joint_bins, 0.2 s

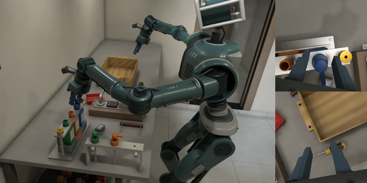R joints 81 75 -59 125 -99 98 58, 417 -334 275, 37 -8 -93, -21 -98 0, 35. L joints 80 29 -72 70 -109 80 18, 642 168 180, 34 -12 -93, -35 -94 0, 42. Torso joints 393. Base. Camera 279 1076 748, 7 -88 -47, -99 -11 6

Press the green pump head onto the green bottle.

128 128 128 128 128 128 128 81 134 128 130 129 131 134 129 98 128 128 128 128
